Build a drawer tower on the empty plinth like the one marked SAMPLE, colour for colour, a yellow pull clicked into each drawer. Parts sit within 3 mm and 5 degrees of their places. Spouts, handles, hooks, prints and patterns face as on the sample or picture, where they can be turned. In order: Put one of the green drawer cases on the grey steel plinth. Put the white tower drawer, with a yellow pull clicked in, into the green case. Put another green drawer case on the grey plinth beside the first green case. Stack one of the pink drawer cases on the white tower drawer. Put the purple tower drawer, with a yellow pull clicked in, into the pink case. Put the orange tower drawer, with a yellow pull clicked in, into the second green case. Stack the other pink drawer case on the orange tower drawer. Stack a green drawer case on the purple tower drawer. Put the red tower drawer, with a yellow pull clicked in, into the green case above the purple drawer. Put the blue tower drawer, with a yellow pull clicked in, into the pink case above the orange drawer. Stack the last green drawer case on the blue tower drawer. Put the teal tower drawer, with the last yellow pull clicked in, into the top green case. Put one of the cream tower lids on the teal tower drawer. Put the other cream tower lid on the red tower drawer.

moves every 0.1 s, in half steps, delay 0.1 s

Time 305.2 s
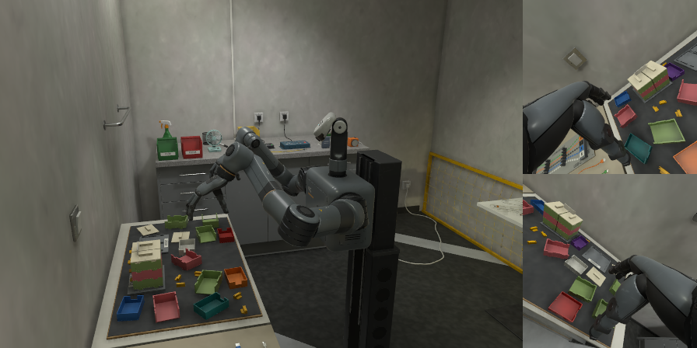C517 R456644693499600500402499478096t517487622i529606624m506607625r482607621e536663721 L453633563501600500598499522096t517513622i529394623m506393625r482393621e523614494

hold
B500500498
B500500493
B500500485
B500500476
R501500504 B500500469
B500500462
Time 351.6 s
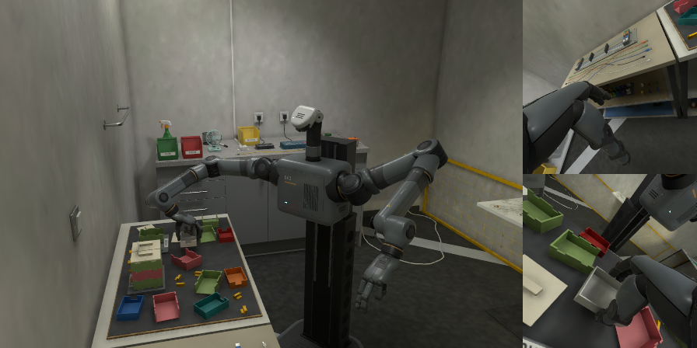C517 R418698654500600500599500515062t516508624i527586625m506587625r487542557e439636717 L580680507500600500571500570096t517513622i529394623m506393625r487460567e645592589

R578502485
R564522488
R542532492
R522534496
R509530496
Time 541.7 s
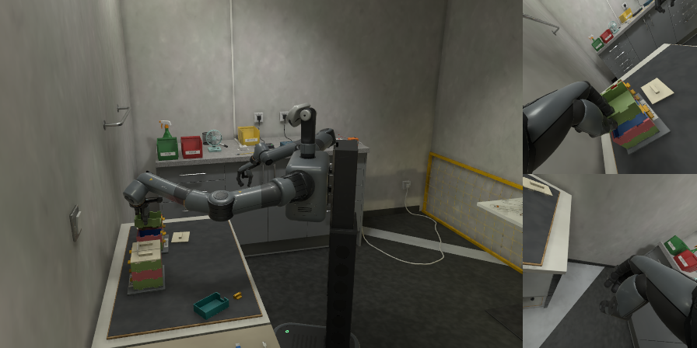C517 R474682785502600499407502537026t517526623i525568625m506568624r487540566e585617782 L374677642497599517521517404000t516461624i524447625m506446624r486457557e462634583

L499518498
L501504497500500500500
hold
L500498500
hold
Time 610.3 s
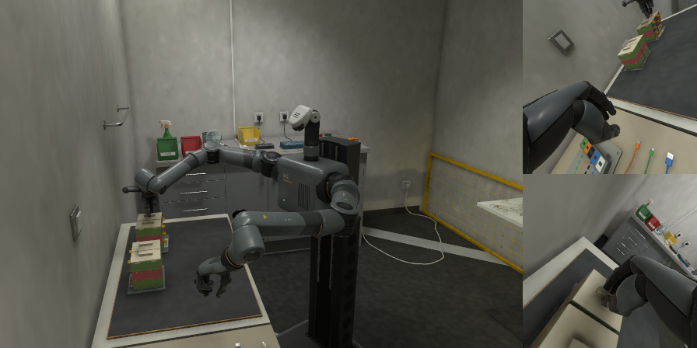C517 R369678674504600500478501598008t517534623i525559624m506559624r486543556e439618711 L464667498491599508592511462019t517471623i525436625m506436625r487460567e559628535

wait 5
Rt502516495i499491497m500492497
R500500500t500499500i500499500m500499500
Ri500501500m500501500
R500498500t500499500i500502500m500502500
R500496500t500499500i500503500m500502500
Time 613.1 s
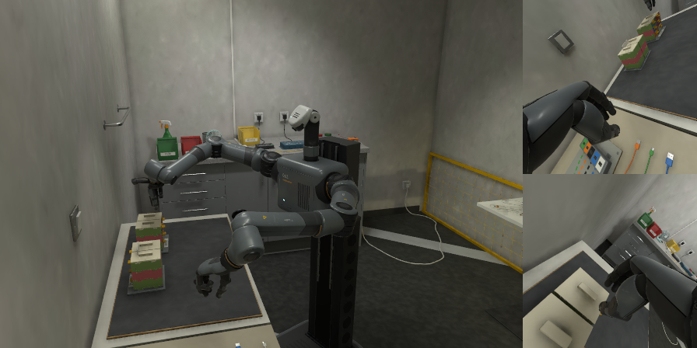C517 R378667675503600501467500594031t516523624i526571625m506570624r487540567e443613719 L464667498492599508592511462019t517471623i525436625m506436625r487460567e559628535

R587462514500472500500t500487500i501513500m500513500
R587468514500470500500
R578476513500474500500
R564486510500478500500m500501500
R548494507500484500500
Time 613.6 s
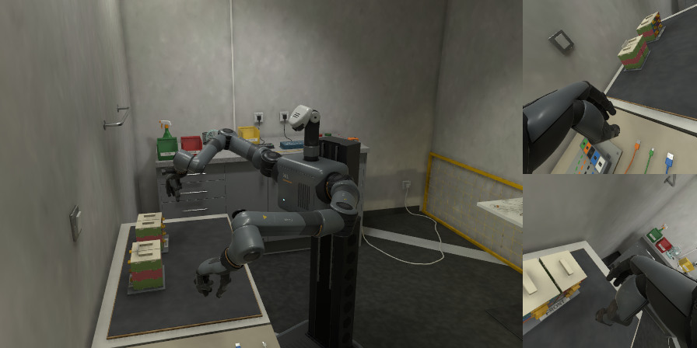C517 R400659679500600501445500583059t516509624i527585625m506585624r487540567e455608737 L464667498491599508592511462019t517471623i525436625m506436625r487460567e558628535

R534500504499488498500
R518502502499494498500
hold
hold
hold
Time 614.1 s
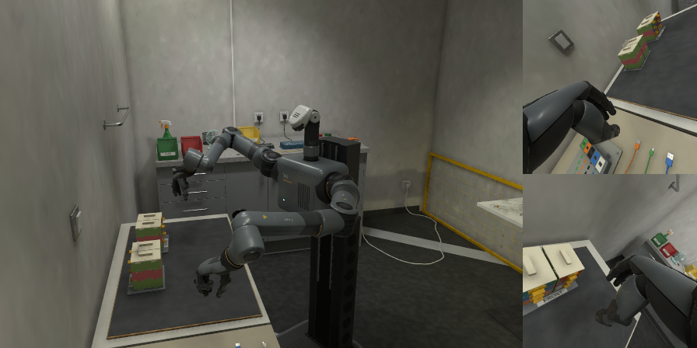C517 R406659679500600500439500579060t516509624i527585625m506585624r487540567e460607742 L464667498491599508592511462019t517471623i525436625m506436625r487460567e559628535

hold
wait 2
Lt500506500i501494500m500494500
Lt500511500i501489500m500489500
Lt500516500i502484500m500484500
Lt500517500i502483500m500483500
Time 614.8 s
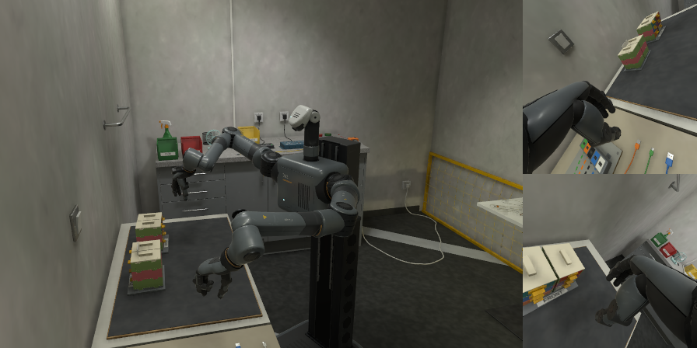C517 R406659679501600500439500579060t516509624i527585625m506585624r487540567e459607742 L464667498491599508592511462034t517478623i526428625m506428625r487460567e559628535

hold
hold
hold
hold
hold
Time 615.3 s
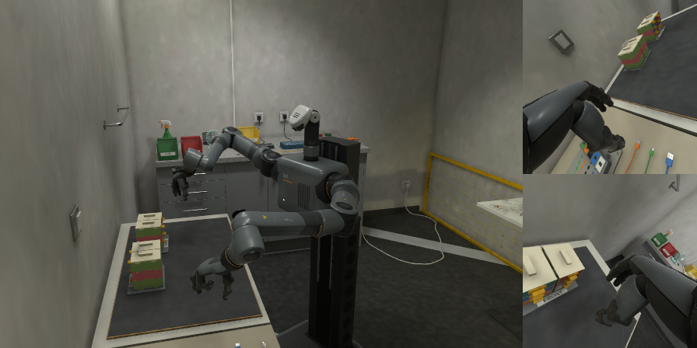C517 R406659679501600500439500579060t516509624i527585625m506585624r487540567e459607742 L464667498491599508592511462062t517492623i527414625m506414625r487460567e559628535

hold
hold
hold
hold
hold
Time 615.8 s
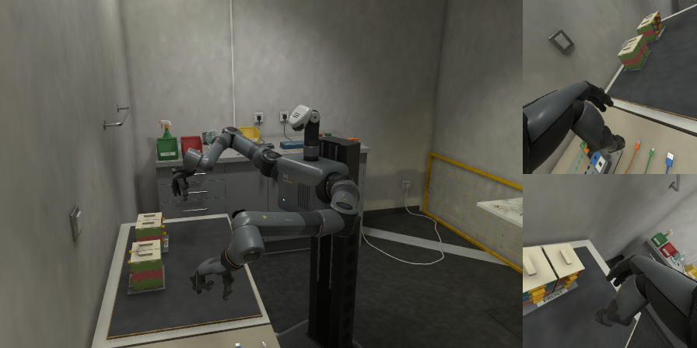C517 R406659679501600500439500579060t516509624i527585625m506585624r487540567e459607742 L464667498491599508592511462062t517492623i527414625m506414625r487460567e559628535

done
